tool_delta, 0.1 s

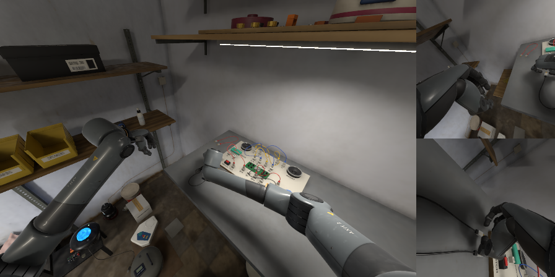R 22 592 560, 28 94 20, -37 -9 93, 12, tips 18 27 107, 26 66 109, 6 44 74, -13 40 67. L -249 390 457, 16 98 15, 0 15 -99, 22, tips 16 -27 123, 25 -66 125, 6 -66 124, -13 -40 66. Base. Head 0 36. Camera 1470, 0 59 81, 100 0 0

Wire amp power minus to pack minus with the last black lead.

R502499505500500499499t500499499i500500499m500500500r500500500 L500500500t500500500i500499500r500500500 B500500500
